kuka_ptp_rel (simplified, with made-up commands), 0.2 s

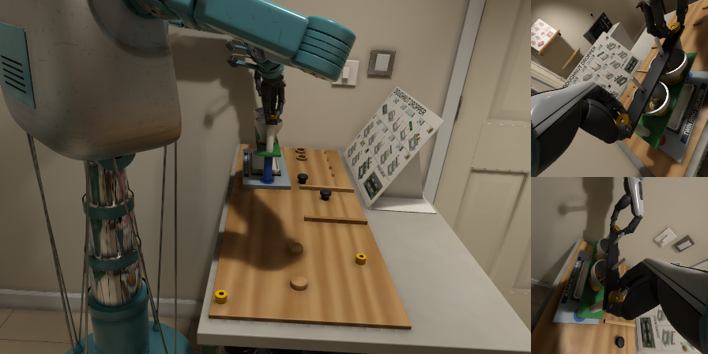R joints 60 62 -78 132 38 -64 56, 389 -195 226, 0 -1 -100, 94 35 -1, 21, tips 15 28 124, 21 64 125, 4 65 126. L joints 77 9 -85 53 97 -52 -35, 561 -17 227, -1 0 -100, -33 94 0, 21, tips 16 -27 124, 22 -63 126, 4 -63 125. Torso joints 489. Base. Camera -442 -932 532, 68 61 -41, 69 -72 7

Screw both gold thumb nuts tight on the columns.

R: PTP_REL {A1 -0.55, A2 -0.36, A3 0.21, A4 0.81, A5 -2.06, A6 -1.79, A7 3.04}
R: GRIP(6.7)
L: PTP_REL {A1 -0.11, A2 -0.63, A3 0.62, A4 -1.45, A5 0.97, A6 -1.11, A7 -2.98}
L: GRIP(5.8)
